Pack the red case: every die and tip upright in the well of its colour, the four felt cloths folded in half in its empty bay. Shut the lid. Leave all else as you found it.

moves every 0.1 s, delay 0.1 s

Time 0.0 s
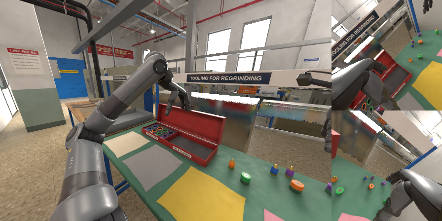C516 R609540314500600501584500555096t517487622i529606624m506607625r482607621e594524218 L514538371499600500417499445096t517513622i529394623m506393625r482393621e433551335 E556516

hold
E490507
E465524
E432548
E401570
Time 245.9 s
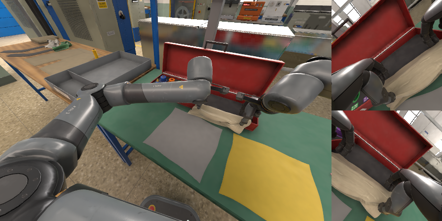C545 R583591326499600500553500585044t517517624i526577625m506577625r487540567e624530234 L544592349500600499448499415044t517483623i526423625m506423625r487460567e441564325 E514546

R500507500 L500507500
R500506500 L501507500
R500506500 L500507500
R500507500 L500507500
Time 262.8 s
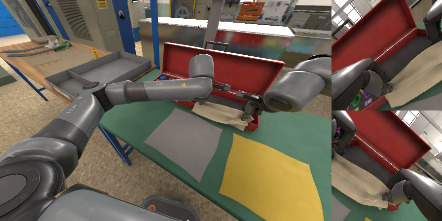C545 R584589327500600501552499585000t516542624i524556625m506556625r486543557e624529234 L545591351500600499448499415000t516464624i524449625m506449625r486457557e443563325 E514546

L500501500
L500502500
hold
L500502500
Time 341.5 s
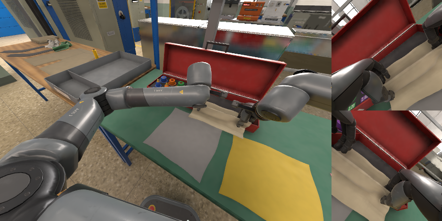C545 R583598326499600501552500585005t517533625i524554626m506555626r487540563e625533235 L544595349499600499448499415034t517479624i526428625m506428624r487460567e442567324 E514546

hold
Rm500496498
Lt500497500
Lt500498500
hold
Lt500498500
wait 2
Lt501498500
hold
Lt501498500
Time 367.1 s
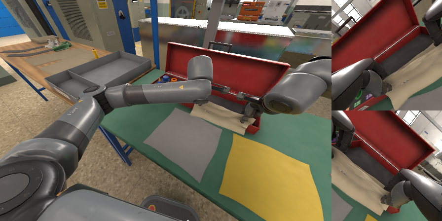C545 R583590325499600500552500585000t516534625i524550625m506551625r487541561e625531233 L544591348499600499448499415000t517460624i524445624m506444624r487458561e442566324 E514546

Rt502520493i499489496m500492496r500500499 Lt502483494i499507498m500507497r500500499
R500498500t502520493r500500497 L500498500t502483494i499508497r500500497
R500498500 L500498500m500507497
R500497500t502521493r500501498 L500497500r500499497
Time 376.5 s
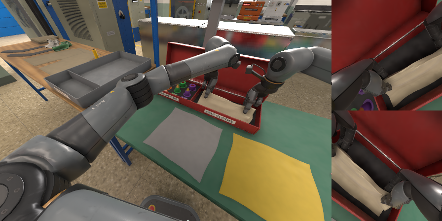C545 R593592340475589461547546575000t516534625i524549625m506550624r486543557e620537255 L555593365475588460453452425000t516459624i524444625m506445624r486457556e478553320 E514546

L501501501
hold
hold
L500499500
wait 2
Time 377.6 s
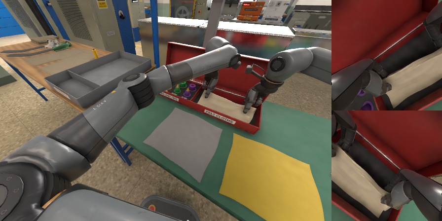C545 R594592340475589461547546575018t516529625i525560627m506566627r487542560e620538255 L556593365475588460453453425019t517468625i525432626m506433626r487459560e479553320 E514546

Rt500477498m500521497r500499505 L499499501502500499500i502480498r500500506
R500499501501500499500i501513497m500510498 L500498501
R501499501501500499500 L501498501501500499500m500497499
R501498501502500499500t500499500 L501498500501500499500
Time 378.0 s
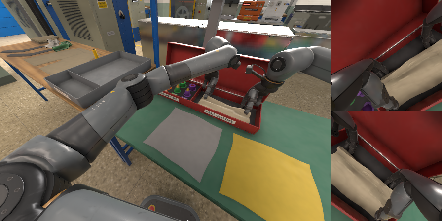C545 R594592341476590463548544576078t517499624i528593625m506594625r487540566e620537255 L556593366476589462453455424078t517501624i528406625m506406625r487460567e478553321 E514546

L500499500
R500498500 L500499501502500499500
R500498501501500499500 L501498501
R500498501502500499500 L501498501501500499500
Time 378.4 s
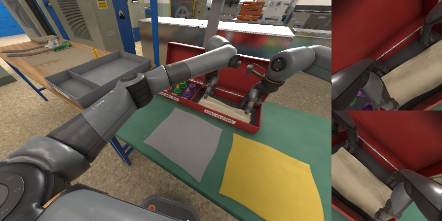C545 R594591341477591465548542577080t517498624i528595625m506595624r487540567e620537254 L557592366477591464452458423080t517502624i528406625m506405624r487460567e477553321 E514546

R500499501 L500498501501500499500
R501499500501500499500
R501499501501500499500 L500499501501500500500
R500498501502500499500 L501499501502500499500
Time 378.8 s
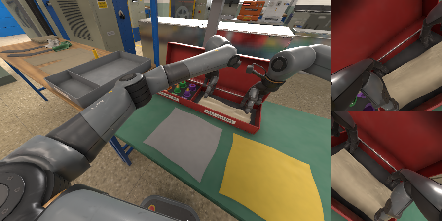C545 R595591342479592467549540578080t517498624i528595625m506595624r487540567e621537254 L557591367478591465452459423080t517502624i528405625m506405624r487460567e476553321 E514546

L501498500
R500498500501500499500 L500498500501500499500
R501498501501500499500 L500499501501500499500
L500499501502500499500
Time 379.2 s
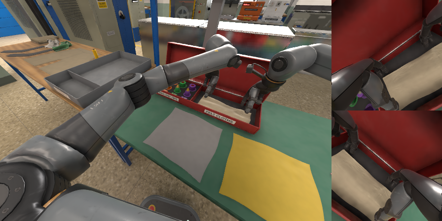C545 R595590342480593469550537578080t517498624i528595625m506595624r487540567e621536253 L557591367480592467451462422080t517502624i528405625m506405624r487460567e475553322 E514546

R501499501501500499500 L501499501
R500499501502500499500
R500498500 L500498501501500499500
R500499500501500499500 L500498500
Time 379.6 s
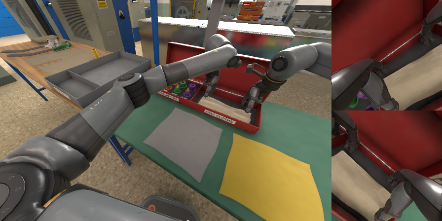C545 R595590343481594470550535579080t517498624i528595625m506595624r487540567e621536253 L557591367480593469451463421080t517502624i528405625m506405624r487460567e474553322 E514546

R500499501 L500499500501500499500
R500499501501500500500 L500499501501500500500
hold
hold
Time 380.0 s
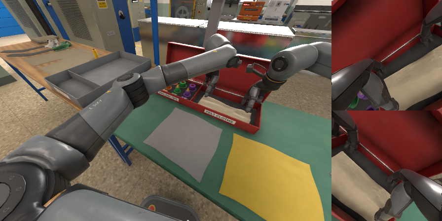C545 R595589343481594471550534579080t517498624i528595625m506595624r487540567e621536252 L558590368481594470450465421080t517502624i528405625m506405624r487460567e474553322 E514546

hold
hold
R500501499 L500501500
R500502499499500500500 L500502499501500499500
R500502499 L500503499502500499500
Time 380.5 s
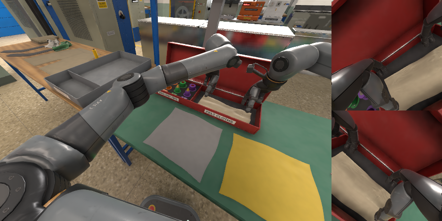C545 R595590343481594471550535579080t517498624i528595625m506595624r487540567e621536253 L558590368482594471450465421080t517502624i528405625m506405624r487460567e474554322 E514546

R499503499499500501500 L500503500502500499500
R499504498499500501500 L500504500502500498500
R500504498498500501500 L501504499503500498500e491501502
R500504499 L500504500503500498500
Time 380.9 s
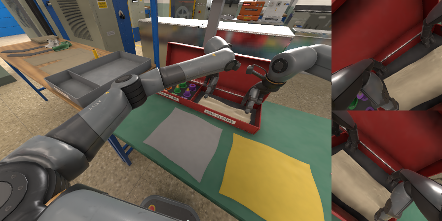C545 R595592342480593469550537579080t517498624i528595625m506595624r487540567e621537253 L558593367484595474449470419080t517502624i528405625m506405624r487460567e471556323 E514546

R500505499 L500504500503500499500
R500506499 L500506499502500499500
R500505500 L501506499
R500505500 L500508500
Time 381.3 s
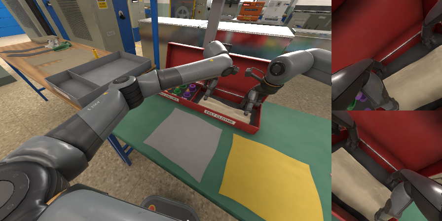C545 R595594342480593469550537578080t517498624i528595625m506595624r487540567e621537253 L558595368485596477449473419080t517502624i528405625m506405624r487460567e469557323 E514546

R500505500 L500508500
R500504500 L500507500
R500502500 L500505500
R500501500
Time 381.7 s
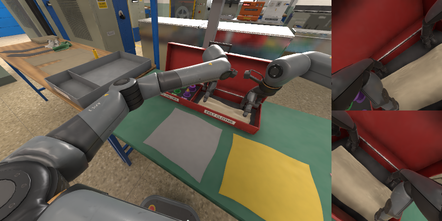C545 R595596342480593469550537578080t517498624i528595625m506595624r487540567e621538253 L558598368485596477449473419080t517502624i528405625m506405624r487460567e469559323 E514546

L500501500
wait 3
R499501499t500505500i500495500m500495500 Lt500495500i499506500m500505500
L500500500
R500501500t500505500i500495500m500495500 L500501500t500495500m500505500
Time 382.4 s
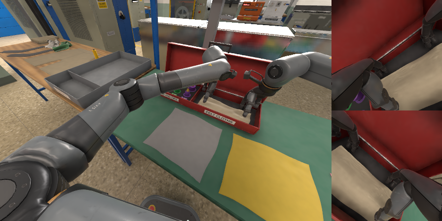C545 R595596342480593469550537578073t517502624i528591625m506591624r487540567e621538253 L558598368485596477449473419072t517498624i528410625m506409624r487460567e469559323 E514546

R500501500t500505500i500495500m500495500 Lt500495500i499505500m500505500
R500501500t500505500i500495500m500495500 L500501501499500501500t500495500i499505500m500505500
R500501500t500505500i500495500m500495500 Lt500495500i499505500m500505500
R500501500t500504500i500495500m500495500 Lt500495500i499505500m500505500
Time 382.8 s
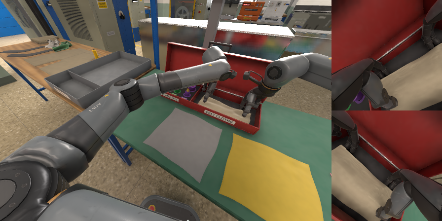C545 R595597342480593469550537578063t517507624i527586625m506586624r487540567e621538253 L558599368485596476449472419062t517493624i527415625m506414624r487460567e470559323 E514546

R500501500t500504500i500495500m500495500 L500500500499499500500t500495500i500505500m500505500
R500501500t500504500i500495500m500495500 L500500501t500495500i500505500m500505500
R500501500t500504500i500495500m500495500 Lt500496500i500505500m500505500
R500501500t500504500i500495500m500495500 L501500500t500496500i500505500m500505500
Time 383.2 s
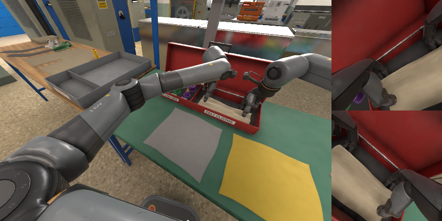C545 R595597342480593469550537578053t517511624i527580625m506581624r487540567e621539253 L558599368485596475450471419051t517488624i526421625m506420625r487460567e470559323 E514546

Rt500504500i500495500m500495500 L501501500499500501500t500496500i500505500m500505500
R500501500t500504500i500495500m500495500 L500501501t500496500i500505500m500505500
Rt500504500i500495500m500495500 Lt500496500i500505500m500505500
R500501499t500504500i500495500m500495500 L500501500t500496500i500505500m500505500
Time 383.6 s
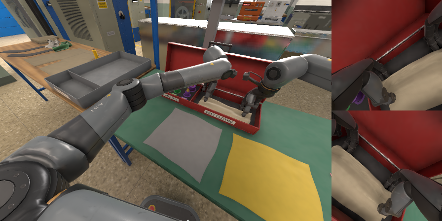C545 R595598342480593469550537578042t517516624i526574625m506574624r487540567e621539253 L558599368484595474450470419040t517483624i526427625m506426625r487460567e471558322 E514546

R499501499t500504500i500495500m500495500 L500501500499500500500t500496500i500505500m500505500
Rt500504500i500495500m500495500 Lt500496500i500505500m500505500
R500501500t500504500i500495500m500495500 L500500501499500501500t500496500i500505500m500505500
Rt500505500i500495500m500495500 L500500501t500496500i500505500m500505500
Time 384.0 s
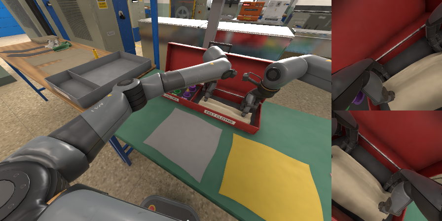C545 R595598342480593469550537578030t517521624i525568625m506567624r487540567e621539253 L559600368483595473450468419029t517478624i525434625m506433625r487460567e472558322 E514546

Rt500505500i500495500m500495500 Lt500495500i500505500m500505500
R500501500t500505500i499495500m500495500 L500500500t500495500i500505500m500505500
Rt500505500i499495500m500495500 L500501500499500500500t500495500i500505500m500505500
Rt500505500i499494500m500495500 L501501501t500495500i500505500m500505500
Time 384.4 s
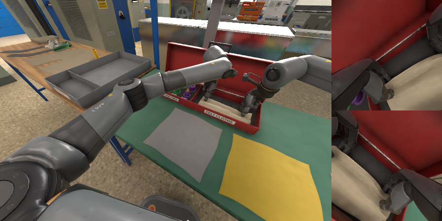C545 R595599342480593469550537578020t517526624i525562625m506562625r487540567e621539253 L559600369483595473450468420019t517474624i525439625m506438625r487460567e473558322 E514546

Rt500505500i499494500m500495500 Lt500495500i499505500m500505500
R500501500t500505500i499494500m500495500 L501500500499501501500t500495500i499505500m500505500
Rt500505500i499494500m500495500 L500500500t500495500i499506500m500505500
R500501501t500505500i499494500m500495500 L500500501t500495500i499506500m500505500
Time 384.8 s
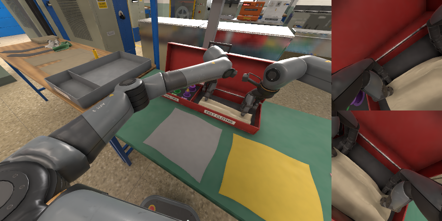C545 R595599342480593469550537578007t517532624i524555625m506555625r487540567e621539253 L559600369482594471450466421005t517467624i524445625m506445625r487460567e475557321 E514546

R501501502t500505500i499493499m500495500 L501500502t500495500i499506499m500505500
R501501502t500505500m500495500 L502500503499499500500t500495500i500505499m500506500
R501500502t500506500m500494500 L501501503t500494500m500505500
R501500501t500507499m500495499 Lt500496499i500502499m500503499
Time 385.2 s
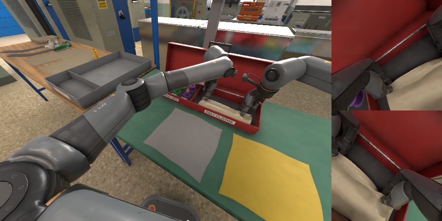C545 R596599343480593469550537578000t517535625i524551625m506551626r487540567e621539254 L559600370482594470451465420000t517465625i524448625m506449626r487460567e476557321 E514546

Rt500509497i500495498m500495497 L500500500t500490497i499507498m500505497r500500499
Rt501516495i499491497m500492496r500500497 Lt501484494i499510496m500509495r500500497
R500500500t502521492i499488495m500490494 Lt502480493i499512495m500511494
Rr500500497 Lr500500497
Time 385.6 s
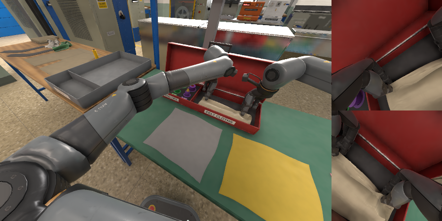C545 R596599343480593469550537578000t517535624i524551625m506550626r487540564e621539254 L560600370482594470451465420000t517464624i524448625m506449626r487459565e477557321 E514546

Rt502520493r500500497 Lr500500497
Rr500500497 Lr500500497
Rr500500497 Lr500500497
Rr500500497 Lr500500497
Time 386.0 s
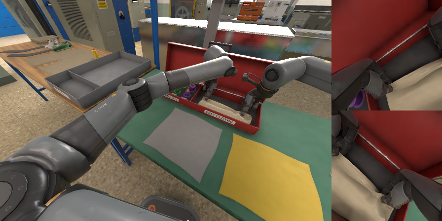C545 R596599343480593469550537578000t517536624i524551625m506550625r487540561e621539254 L560600370482594470451465420000t517464624i524448625m506449626r487459562e477557321 E514546

R500499500 L500499500
R500497499r500501497 L500498500r500499497
R499495499 L500495499
R499494499 L499493498
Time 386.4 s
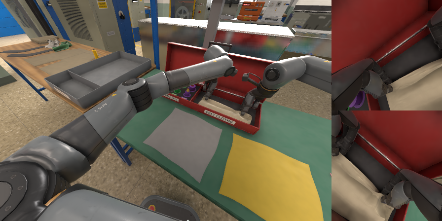C545 R596598343480593469550537578000t517536624i524551625m506550625r487541558e621539254 L560600370482594470451465420000t517464624i524448625m506449626r487459558e477557321 E514546

R499492498501500500500r500501499 L499491498r500499499
R499490498501500499500 L499490498
R499487498501500499500r500501499 L499487498r500499499
R498486497501500499500 L498485498
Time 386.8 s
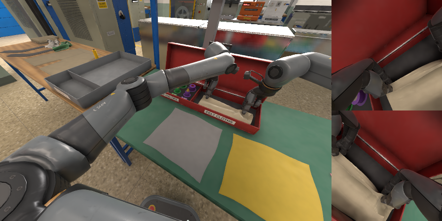C545 R595595342481593470550536579000t517536624i524551625m506550625r487542557e621538253 L559596369482594470451465420000t517464624i524448625m506449626r487458557e476555321 E514546

R498484497r500501500 L498484497
R498483497501500499500 L497483496
R498483497502500499500 L497482495501500500500
R498482496503500499500 L497482495503501499500
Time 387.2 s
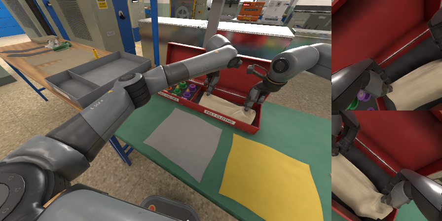C545 R595588341482594471550534579000t517536624i524551625m506550625r486543556e621535251 L558589368482594470451465420000t517464624i524448625m506449626r486457556e474552322 E514546

R498482496503500498500 L496482495503501498500
R497483496502500498500 L496483494502500498500
R498483497502500498500e499491495 L496483494502500499500
R498482497503500499500 L497483495502500499500e491492502
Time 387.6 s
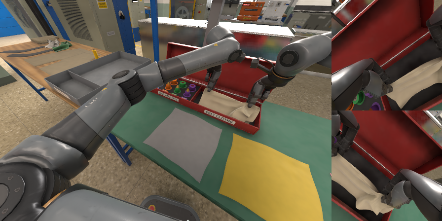C545 R594580339484596476551529581000t517536624i524551625m506550625r486543557e622532248 L557580365484595475449470419000t517464624i524448625m506449626r486457556e470551323 E514546

R498482496503500499500 L497482494502500499500
R498482496502500498500 L496482494503500498500
R498484497502500498500 L497484494
R498486498502500499500 L497485496502500499500
